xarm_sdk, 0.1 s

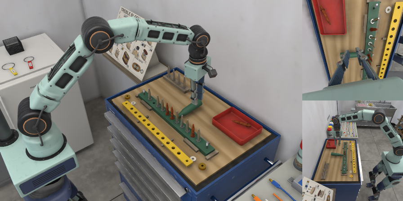R 621 -178 143, 5 1 -100, -97 -23 -5, 27. Base. Camera -55 -866 905, 43 65 -63, 81 -58 -6
arm.set_servo_cartesian([620.8, -177.7, 143.2, -177.1, 0.0, -76.5])
arm.set_gripper_position(165)
base.move(0.0, 0.0, 0.0)

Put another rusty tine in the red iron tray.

arm.set_servo_cartesian([583.7, -136.0, 142.2, -178.0, 9.5, -78.1])
base.move(0.0, 0.2, 0.0)
